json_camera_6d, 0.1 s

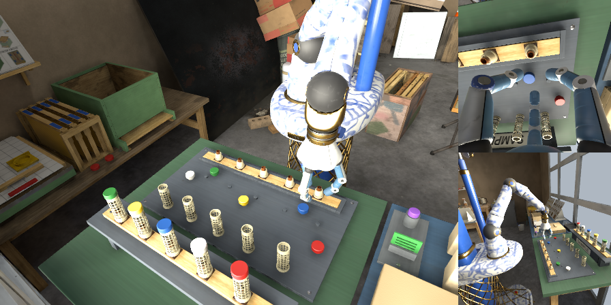R 203 87 684, 9 79 61, 29 56 -77, 40, tips 0 -28 146, 24 14 147, -24 14 147. Base. Camera 566, -9 -79 -60
{"arm": {"position": [0.203, 0.087, 0.684], "rotation": [0.952, -0.248, 0.178, 0.291, 0.562, -0.774], "gripper": 0.040, "thumb": [0.000, -0.028, 0.146], "index": [0.024, 0.014, 0.147], "middle": [-0.024, 0.014, 0.147]}, "base": [0.000, 0.000, 0.000]}

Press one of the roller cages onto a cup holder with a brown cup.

{"arm": {"position": [0.176, 0.106, 0.649], "rotation": [0.952, -0.247, 0.179, 0.291, 0.561, -0.775], "gripper": 0.041, "thumb": [0.000, -0.028, 0.146], "index": [0.025, 0.014, 0.147], "middle": [-0.025, 0.015, 0.147]}, "base": [0.000, 0.000, 0.000]}
